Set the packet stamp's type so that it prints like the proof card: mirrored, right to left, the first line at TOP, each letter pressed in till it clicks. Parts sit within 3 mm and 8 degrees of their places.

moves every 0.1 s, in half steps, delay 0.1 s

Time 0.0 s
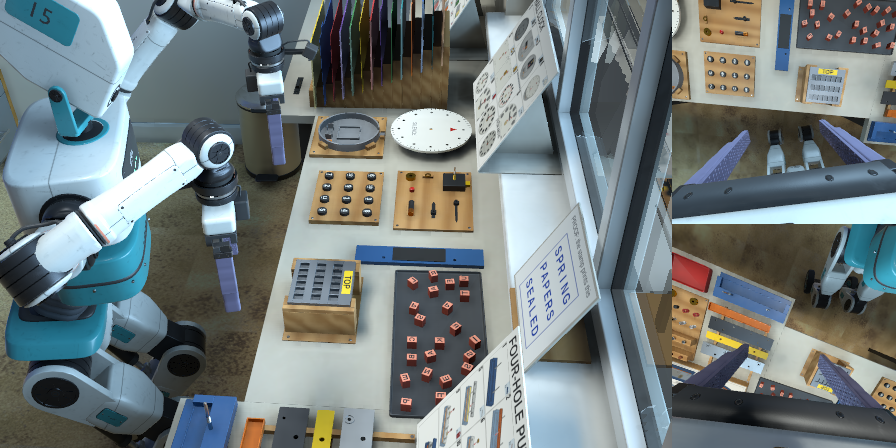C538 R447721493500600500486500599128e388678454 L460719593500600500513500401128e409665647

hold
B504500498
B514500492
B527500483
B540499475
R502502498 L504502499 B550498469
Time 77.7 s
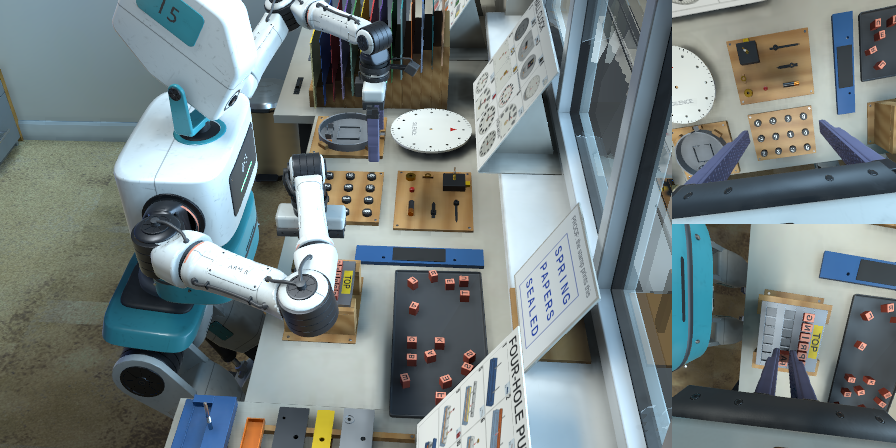C538 R478773547500600500599500490017e480717473 L512755645500600500488500401128e461693700

R502508500
hold
R500500500
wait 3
R500502500
R500506500e498492498
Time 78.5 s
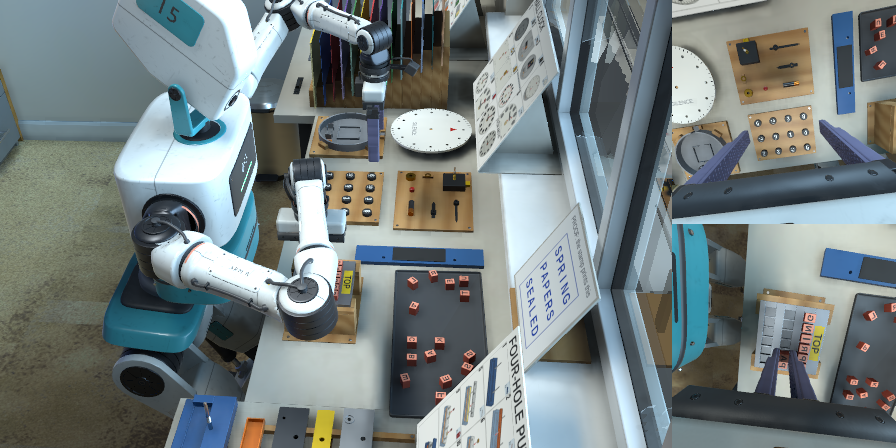C538 R478775547500600500599500490017e480718473 L512755645500600500488500401128e461693700

R498508500e498494498
R500508500e500504500
R500510500
R500510500
R500510500
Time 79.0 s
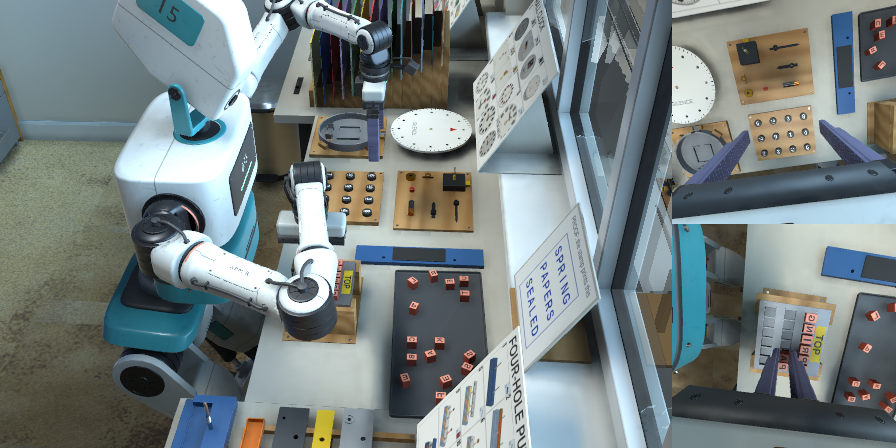C538 R478777547500600500599500490017e480718473 L512755645500600500488500401128e461693700

R500508500
R500512500
R500516500
R500518500
hold
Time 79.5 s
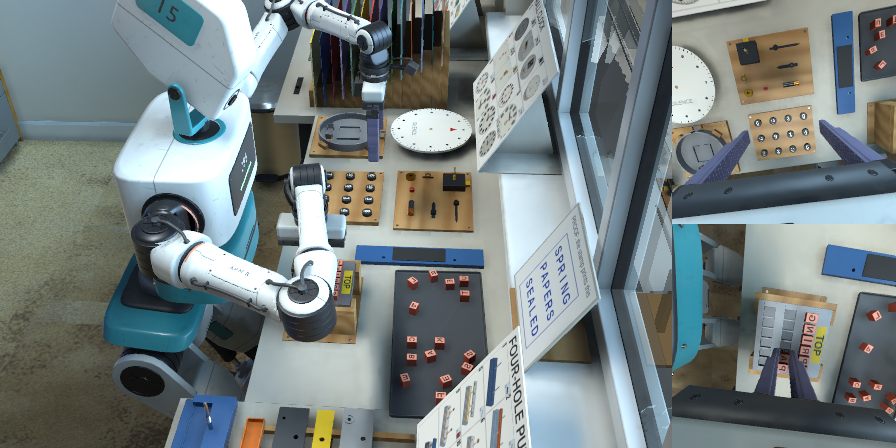C538 R478778547500600500599500490018e480719473 L512755645500600500488500401128e461693700

hold
R500510500
R498504500500500500510
R498502500500500500507
hold
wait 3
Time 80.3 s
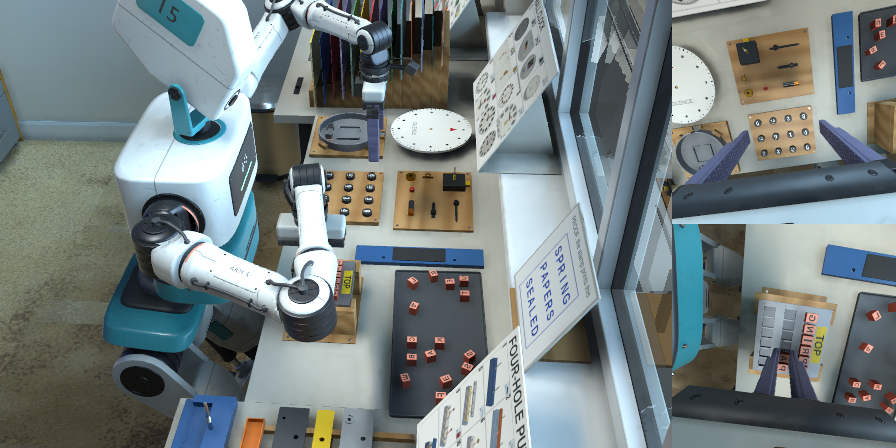C538 R478778547500600500599500489018e480719473 L512755645500600500488500401128e461693700

hold
hold
R502496500
R502482500
R502466500500502500503
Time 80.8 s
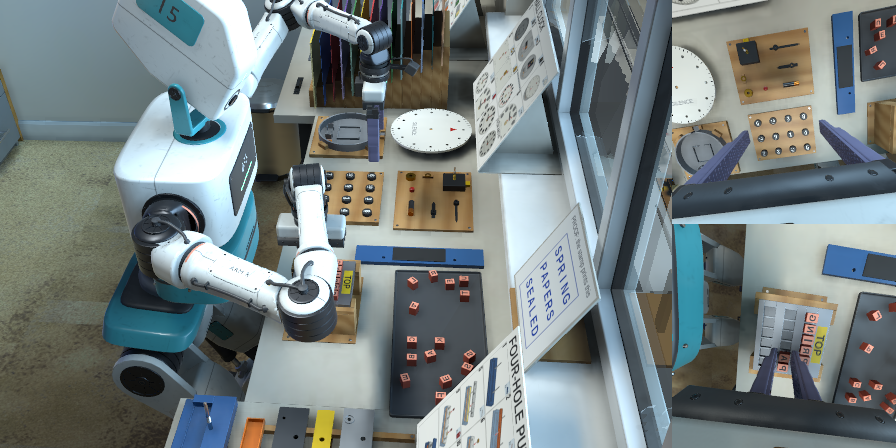C538 R478778547500600500599500489025e480719473 L512755645500600500488500401128e461693700

R510468500500516500500
R526478501500534500500
R551490499500558500500
R573498501500578500500
R583500501500586500500
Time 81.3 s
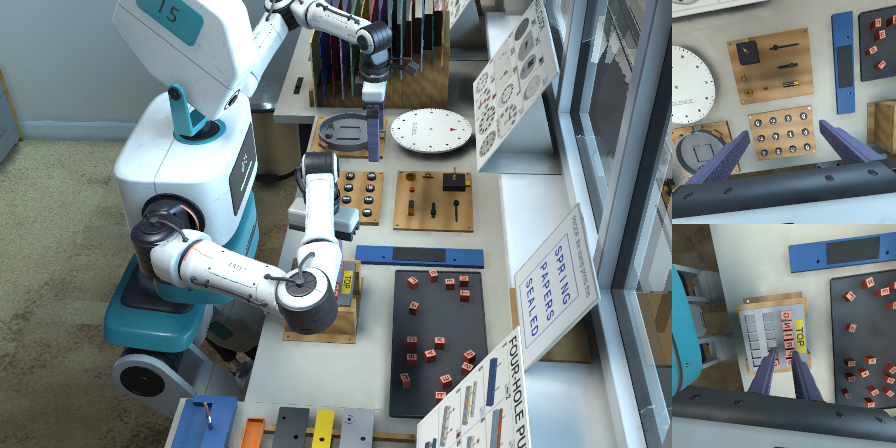C538 R486771547500600500590500457028e480715473 L512755645500600500488500401128e461693700

R587500502500588498500
R587504500500588498500
R587510500500588498500
R589526500500588498500
R587540502500588498500
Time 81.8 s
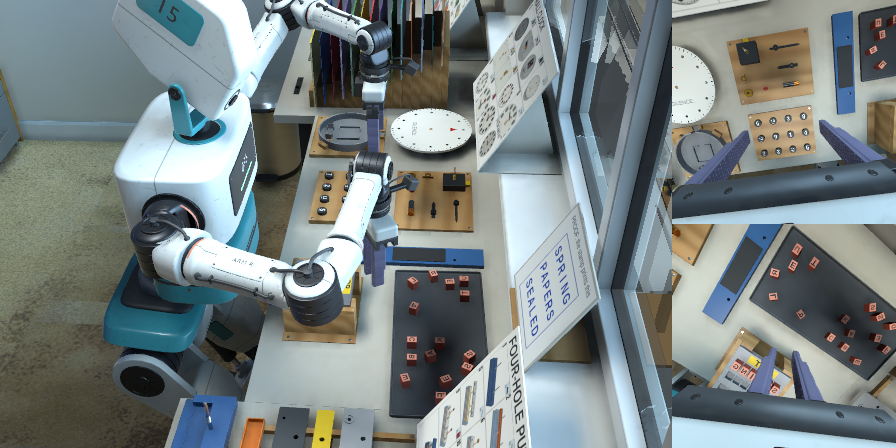C538 R510773547499600500529500404028e482715477 L512755645500600500488500401128e461693700

R579550501500586498500
R567550500500580498500
R549540501498560498500e510512520
R530528502498536498500e506504513
R514524503500516498500
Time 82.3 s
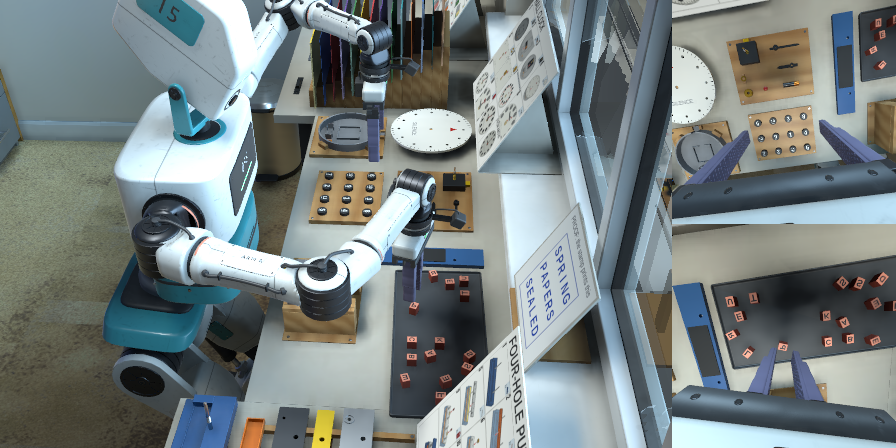C538 R527785547499600500461499408028e486719485 L512755645500600500488500401128e461693700

R504526501
R500518500
hold
hold
hold
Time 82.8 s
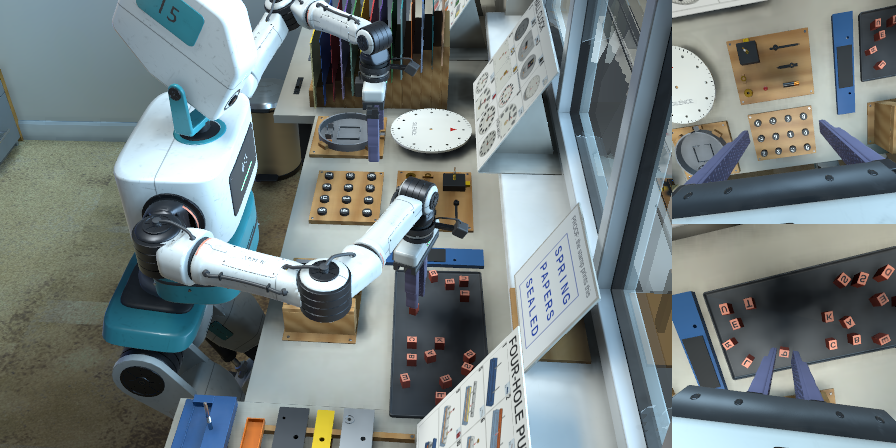C538 R528789547500600500457500410028e486721485 L512755645500600500488500401128e461693700

hold
R498510500
R498518500
R500524500
R500522500
R500518500
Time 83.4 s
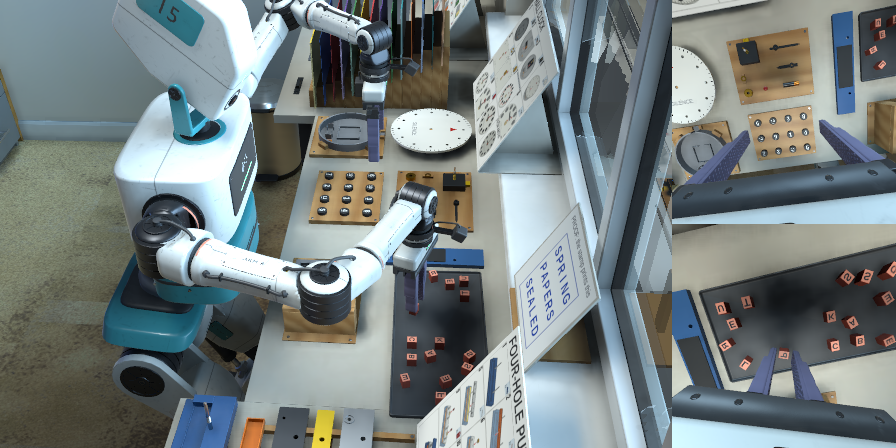C538 R528792547500600500457500410028e486723485 L512755645500600500488500401128e461693700

R500512500
hold
hold
R500500500500500500472
hold
hold
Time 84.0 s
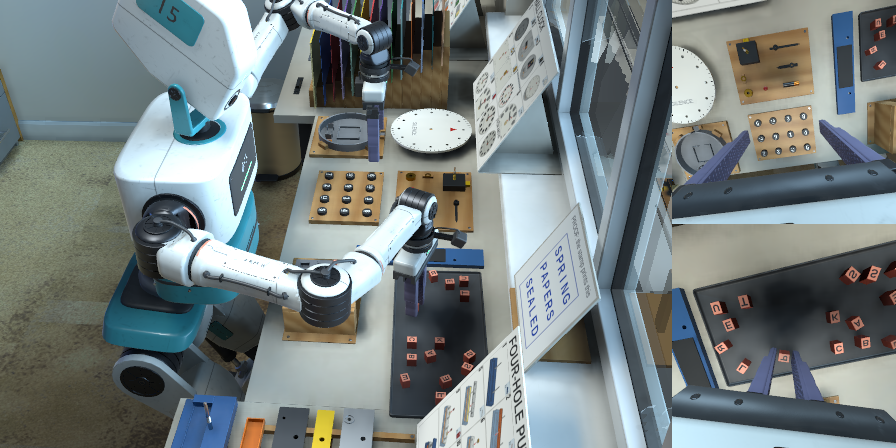C538 R528795547500600500457500410028e486724485 L512755645500600500488500401128e461693700

hold
hold
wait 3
R500488500
R500474500
R500462500
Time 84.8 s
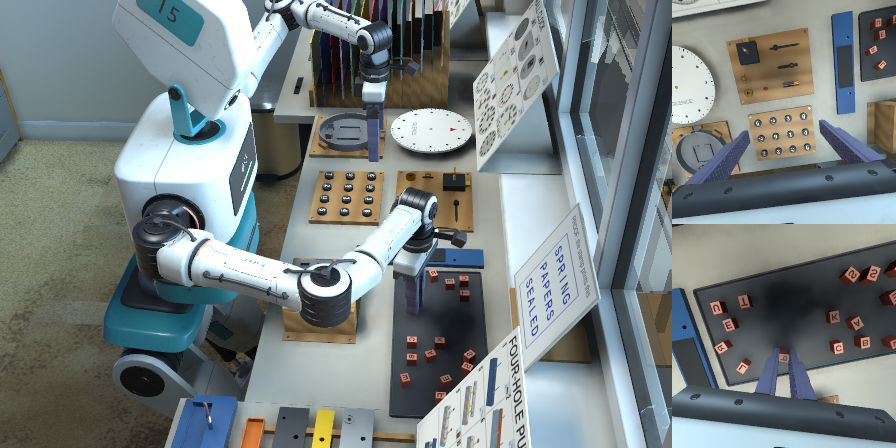C538 R528794547500600500457500410017e486724485 L512755645500600500488500401128e461693700

R498454500500498500500
R490454500500486500500
R475456501500468500500
R450446505500442500500
R428436507500422500500
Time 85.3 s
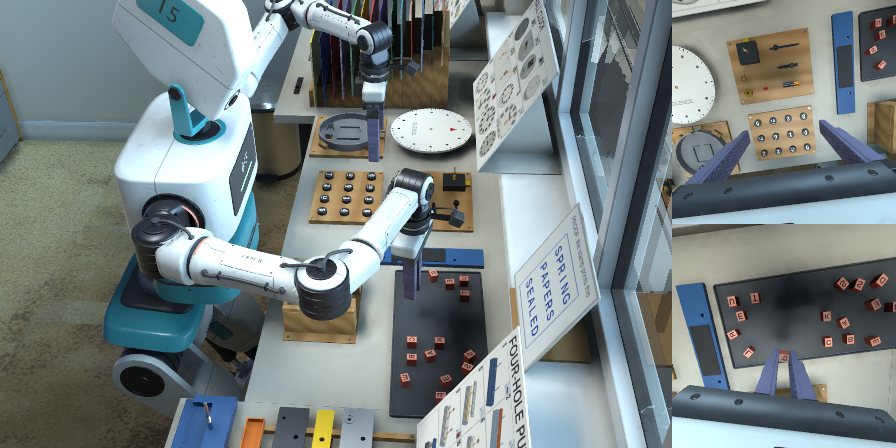C538 R525782548500600500468500405017e485718484 L512755645500600500488500401128e461693700

R415442507498412502500
R413456506498410502500
R413474508499412504500
R411490506499412504500
R411498508500410502500
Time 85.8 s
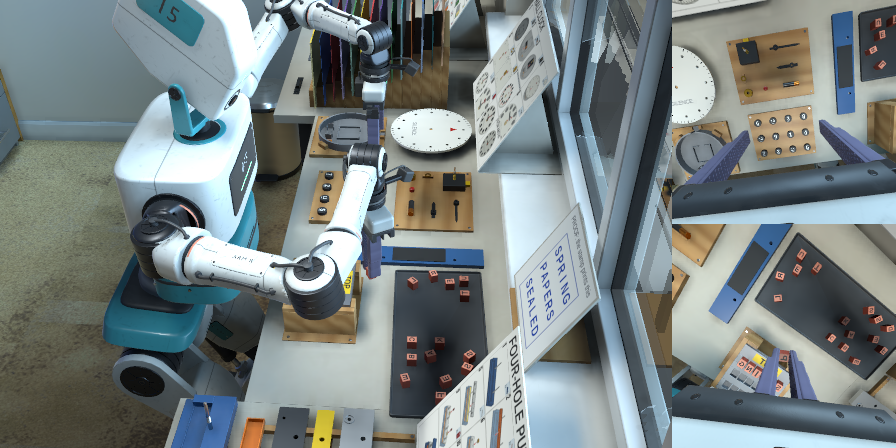C538 R504769550501600500546499411017e482713478 L512755645500600500488500401128e461693700

R413500508500412502500
R424500506500414502500
R434504506500420502500
R452510505500440502500
R471516503500464502500
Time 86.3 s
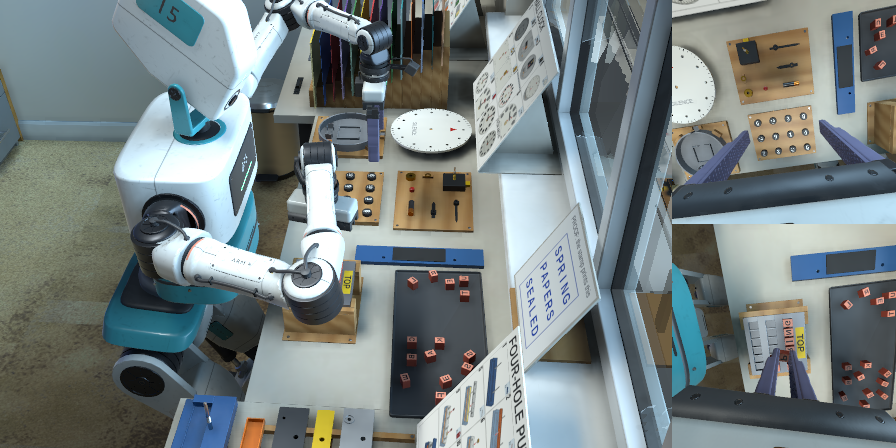C538 R482769552501600500596499473017e482714478 L512755645500600500488500401128e461693700

R486522501500484502500
R496524501
R500520500
R500514500500500500500
R500508500
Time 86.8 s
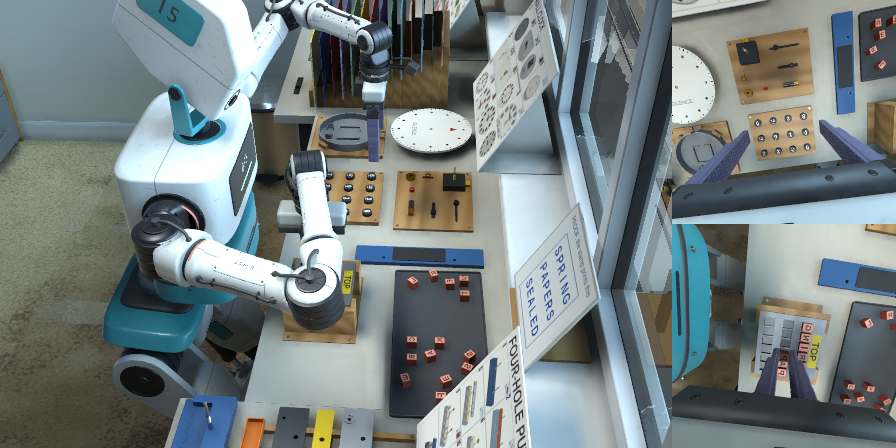C538 R478774552500600500599500489017e483718478 L512755645500600500488500401128e461693700

hold
hold
hold
R500502500
R500504500
R500508500
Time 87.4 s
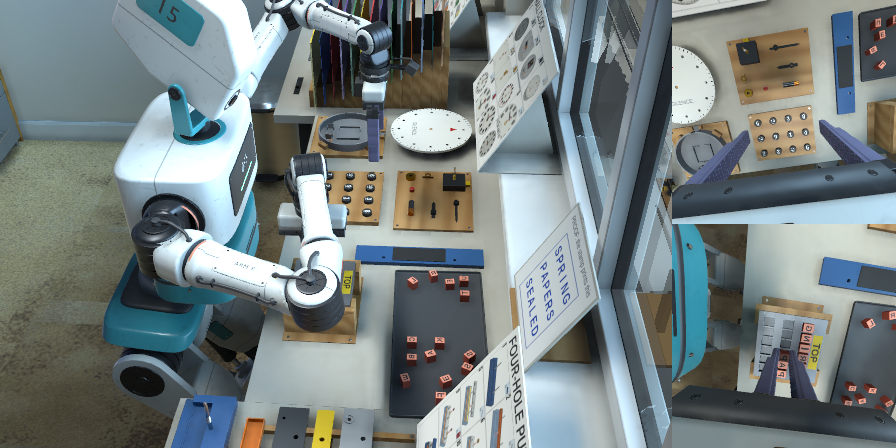C538 R478776552500600500599500490018e483718478 L512755645500600500488500401128e461693700

R500510500
R500510500
R500508500
R500508500
R500510500
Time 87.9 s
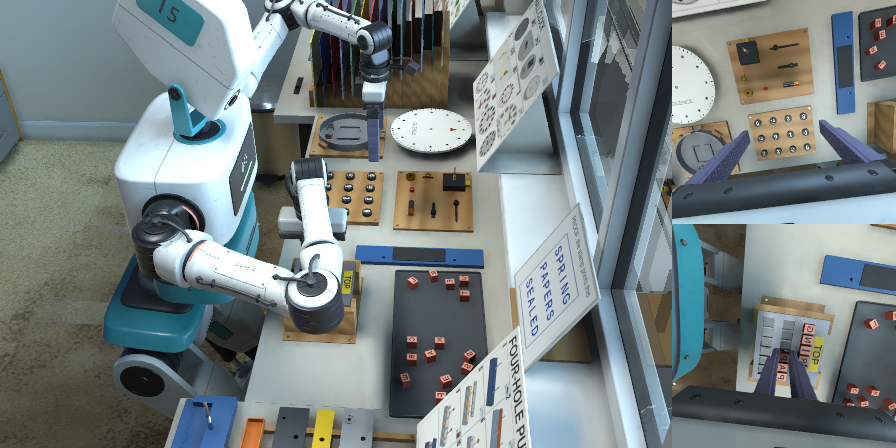C538 R478778552500600500599500490018e483720478 L512755645500600500488500401128e461693700

R500514500
R500518500
hold
R500516500
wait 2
R500510500
R500504500500500500510
R500502500500500500507
